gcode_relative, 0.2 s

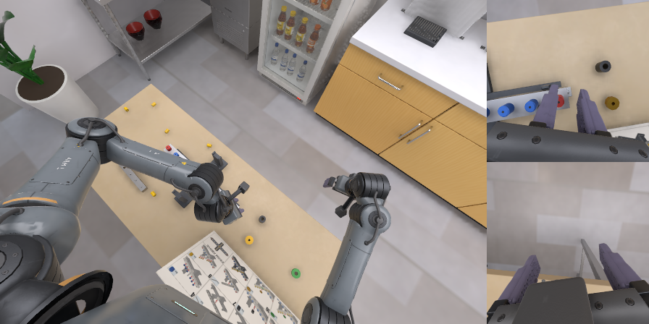R 519 -213 964, 21 0 -98, 0 -100 0, 94. L 301 96 960, 27 -19 -94, -57 -82 0, 31. Base. Head 26 69. Camera 210 25 1687, 33 16 -93, 44 -90 0

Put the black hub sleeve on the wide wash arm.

T2 G91 G1 X3.2 Y-37.0 Z1.6 A0.9 B1.3 C-9.1 S39.9
